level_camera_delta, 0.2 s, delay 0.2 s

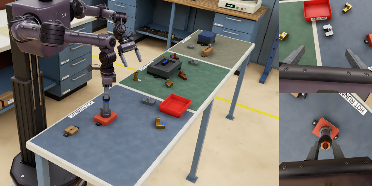R -104 809 1368, -1 100 -1, -16 0 99, 33. L 25 764 1690, 45 79 -43, -69 0 -72, 110. Base. Camera 964, 4 50 87, 100 -8 0

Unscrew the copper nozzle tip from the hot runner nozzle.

R500500500500500500467 L500500500 B500500500
